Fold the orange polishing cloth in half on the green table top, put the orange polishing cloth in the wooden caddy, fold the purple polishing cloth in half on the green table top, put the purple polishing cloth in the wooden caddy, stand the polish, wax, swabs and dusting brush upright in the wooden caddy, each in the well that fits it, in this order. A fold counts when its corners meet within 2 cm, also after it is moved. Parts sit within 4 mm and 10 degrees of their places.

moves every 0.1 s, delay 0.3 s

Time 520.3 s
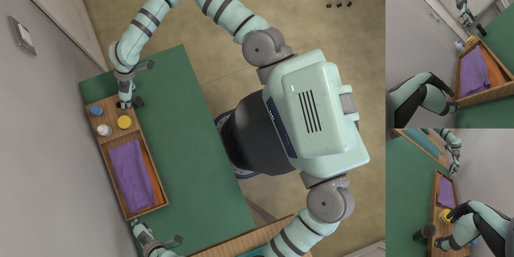C584 R446762306499600499475499403045t513510605i518568606m503568605e497711385 L453774195479596517574527439007t512474605i513447605m505463563e551739166

hold
R502509500501500500500
R502521500
R501527500
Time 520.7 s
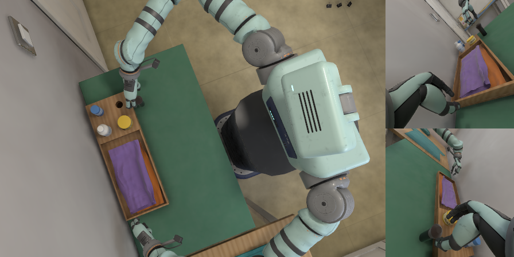C584 R449762306500600499476499403045t513510605i518568606m503568605e498710386 L453774195479596517574527439007t512474605i513447605m505463563e551739166

R501529500
R501526500500501500500
R502519500
R502509500
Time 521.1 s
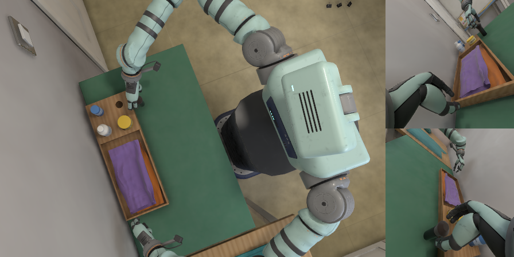C584 R449770307500600500476500403045t513510605i518568606m503568605e498714385 L453774195479596517574527439007t512474605i513447605m505463563e551739166

hold
R501499500
Rt500504500i499497500m500497500
Rt500506500i499495500m500495500
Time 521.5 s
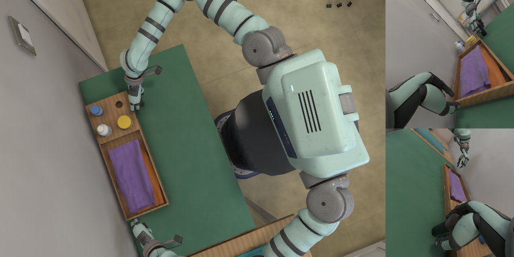C584 R449780307501600500475500403045t513510605i518568606m503568605e497718385 L453774195479596517574527439007t512474605i513447605m505463563e551739166

Ri500495500m500495500
Rt500505500i500494500m500495500
Rt500504500i500494500m500495500
Rt500505500i500493500m500495500
Rt500505500i500493500m500495500
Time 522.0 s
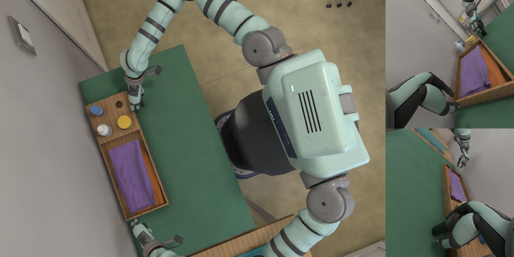C584 R449780307501600500475500403036t513515605i517564606m503564605e497719385 L453774195479596517574527439007t512474605i513447605m505463563e551739166

Rt499505500i500493500m500495500
Rt499505500i500493500m500494500
Rt500500499i500498500m500494500
Ri500499499m500494500
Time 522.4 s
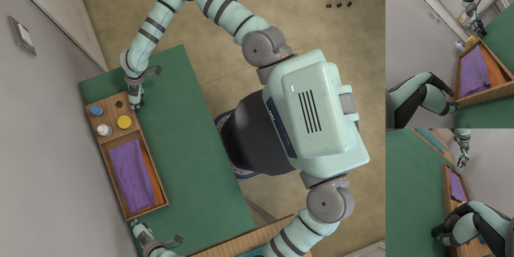C584 R449780307500600500475500403024t513520605i518556606m503558605e497719385 L453774195479596517574527439007t512474605i513447605m505463563e551739166

Rt501509498i500493498m501499499
Rt501516496i500489497m501499498
Rt501517496m500499498
Rt501515497i499490497m500496498
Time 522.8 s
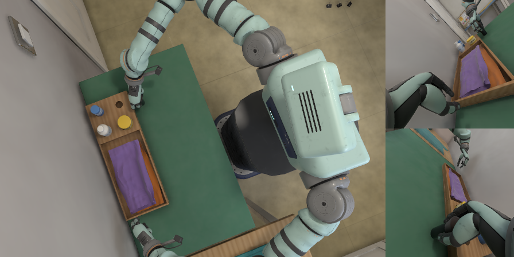C584 R449780307500600500475500403021t513520605i518554606m503553606e497719385 L453774195479596517574527439007t512474605i513447605m505463563e551739166

hold
hold
Rt502514496i499489496
hold
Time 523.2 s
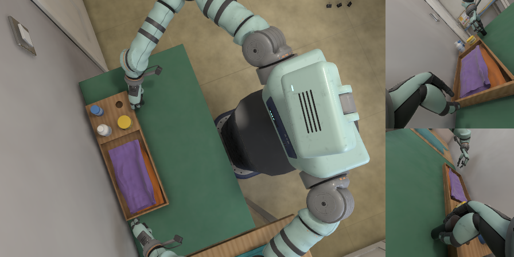C584 R449780307501600500475500403018t512523604i519553606m503554605e497719385 L453774195479596517574527439007t512474605i513447605m505463563e551739166

R501496499t503515496
R501489499i499489496m500495498
R501480500t503516495
R497471499i499488496
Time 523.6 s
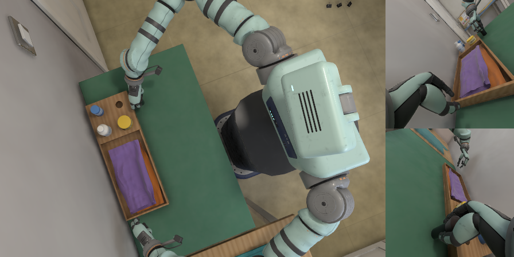C584 R449780307501600500475500403018t512522605i518552606m503554605e497719385 L453774195479596517574527439007t512474605i513447605m505463563e551739166

R490466497t503517495
R477474495
R466487492500499500500
R466497492t502518495i498487496m501495498
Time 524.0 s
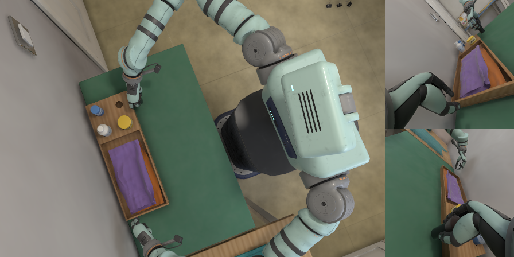C584 R448772306500600500475500403018t512522605i519552606m503553605e497715385 L453774195479596517574527439007t512474605i513447605m505463563e551739166

R472504494
R483509496e490508484
R492510498i499486495
R498506499
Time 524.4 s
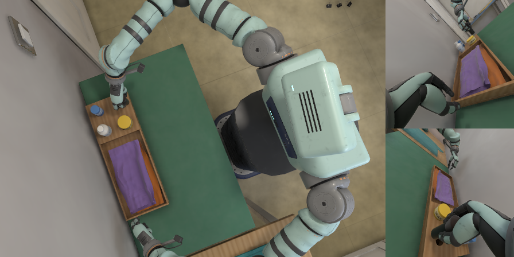C584 R435766304501600500476500403018t513523605i519552606m503553605e491717377 L453774195479596517574527439007t512474605i513447605m505463563e551739166

hold
R501499500
hold
R501499500500500501500
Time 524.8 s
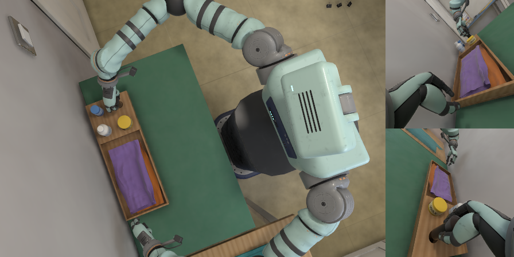C584 R430770302501600500476500403018t512522605i518552606m504554605e488719373 L453774195479596517574527439007t512474605i513447605m505463563e551739166

R500500501
R499501502500500501500
R500502502
R501503501
R501504500
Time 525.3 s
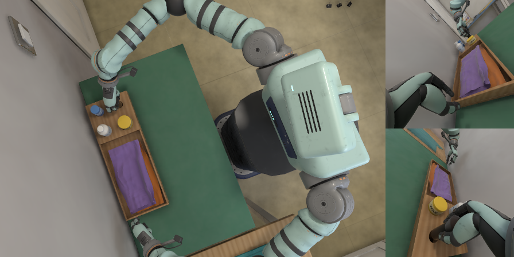C584 R429770303500600500476500403018t512522605i518552606m504554605e488720373 L453774195479596517574527439007t512474605i513447605m505463563e551739166

R501504499
R501504499
R502504500
R502504500t504518494i499487495
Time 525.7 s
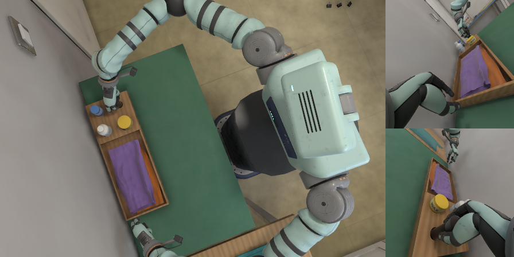C584 R429772303499600500476500403018t512522605i518552606m504554605e488721373 L453774195479596517574527439007t512474605i513447605m505463563e551739166

R501504500
R501504500
R501503500
R501503500t501514497i499490497m500496499
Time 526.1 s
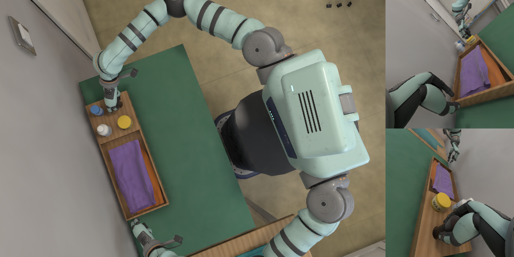C584 R429775303499600500476500403018t512522605i518552606m504553605e488722373 L453774195479596517574527439007t512474605i513447605m505463563e551739166

Rt500505499i500496499m500499499
Rt500499500i500501500m500501500
Rt500499500i500501500m500502500
Rt500499500i500502500m500502500
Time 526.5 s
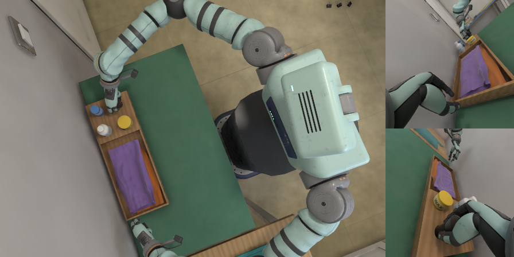C584 R429777303499600500476500403018t514523605i518553606m504553605e488724372 L453774195479596517574527439007t512474605i513447605m505463563e551739166

Rt500498500i500502500m500502500
Rt500495500i500507500m500505500
Rt500493500i500509499m500508500
Rt500496500
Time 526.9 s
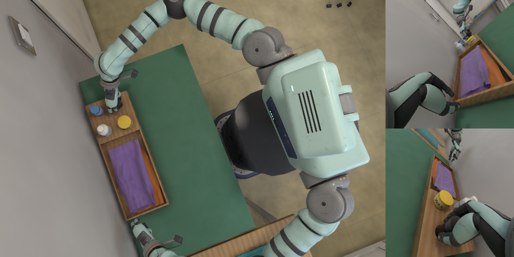C584 R429778303499600500476500403022t513520605i518555606m504556605e488724372 L453774195479596517574527439007t512474605i513447605m505463563e551739166

hold
Ri500501500
hold
hold
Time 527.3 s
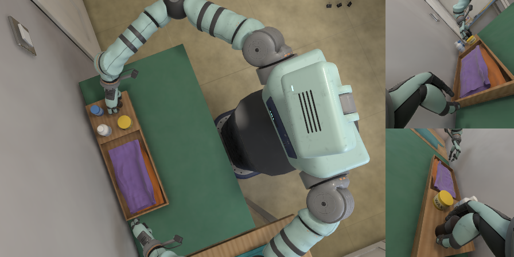C584 R429778303499600500476500403035t513515605i518563605m503563605e488724372 L453774195479596517574527439007t512474605i513447605m505463563e551739166

hold
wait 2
R501487500 L511492500499496498500t500506499i499494500
R501474500 L521485501498492496500t500511499i499489500
R502460500 L531479501497489495500t500516500i499484501
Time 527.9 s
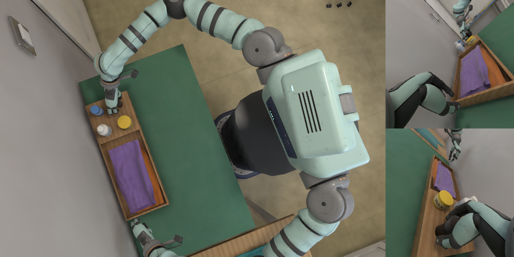C584 R429778303499600500476500403036t513515605i518564605m503564605e488724372 L453774195479596517574527439007t512474605i513447605m505463563e551739166

R504452501t500498500i500502500m500502500 L539475502497486493500t500518500i500482500
R512455506t500492500i500508500m500508500 L541474502497485492500
R523464512t500489500i500511500m500511500 L538476502497486493500
R534478519 L529480502497489494500i500498500
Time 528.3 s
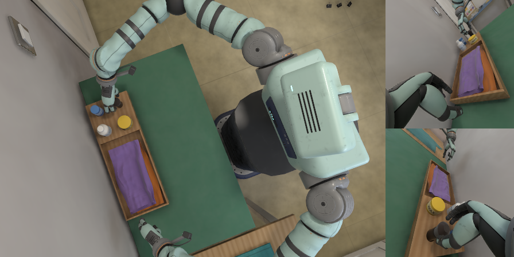C584 R429765303499600500476500403037t513515605i518564605m503564605e488719373 L463767195483598511583520449026t512487605i512434606m505463563e558734159

R542488524 L520486502498492495500
R544493525e532474530 L511492501
R541494523 L504496500500499499500
R533496518t500499500
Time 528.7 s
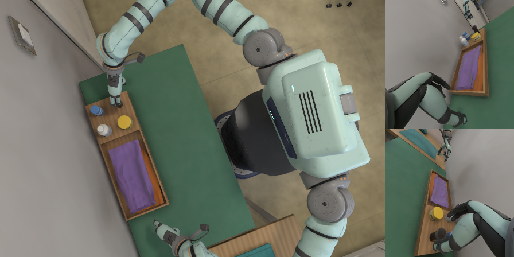C584 R440752309498600500475500403057t513505605i518574606m503574605e494709382 L477758196490599504593510465040t512497604i513424605m505463563e568722152

R523497512
R511498506
hold
R501499500
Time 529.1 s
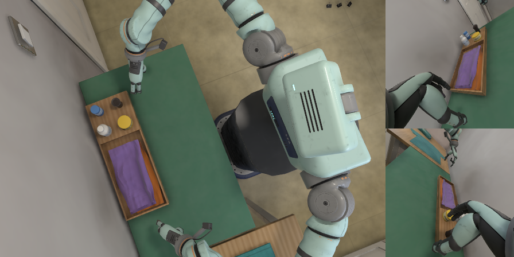C584 R456750318499600500475500403059t513503605i518575605m503575605e509697393 L479757196492600503594509467041t512497604i513424605m505463563e569720151

hold
R502498500
hold
hold
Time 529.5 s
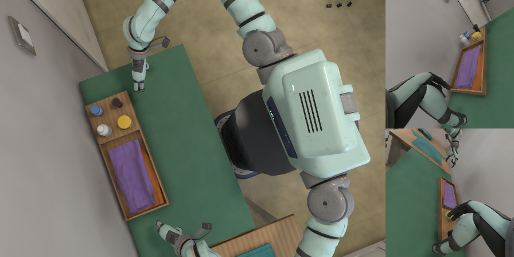C584 R457750319499600500476500403059t513503605i518575605m503575605e511695394 L479757196492600503594508467041t512497604i513424605m505463563e569720151

R502498500
hold
hold
hold
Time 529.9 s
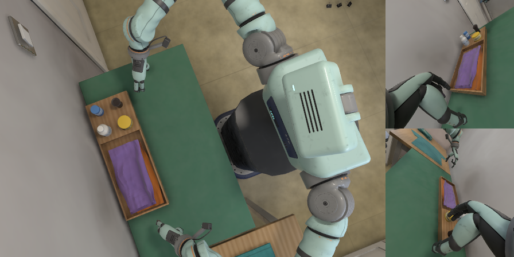C584 R458750319499600500476500403059t513503605i518575605m503575605e511695394 L479757196492600503594509467041t512497604i513424605m505463563e569720151

hold
hold
hold
hold
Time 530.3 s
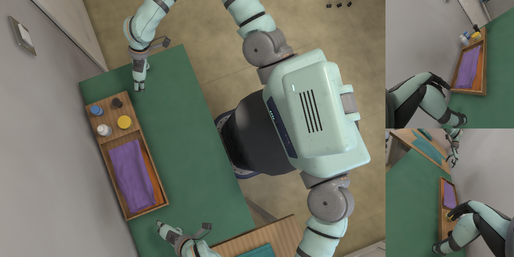C584 R458750319499600500476500403059t513503605i518575605m503575605e511695394 L479757196492600503594509467041t512497604i513424605m505463563e569720151

hold
hold
hold
hold
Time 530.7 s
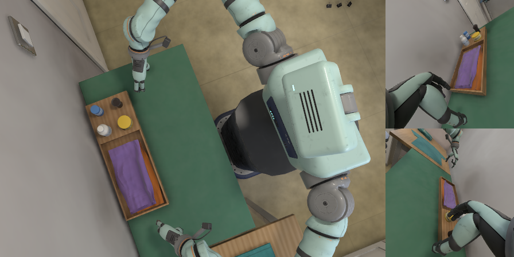C584 R458750319499600500476500403059t513503605i518575605m503575605e511695394 L479757196492600503594509467041t512497604i513424605m505463563e569720151

done
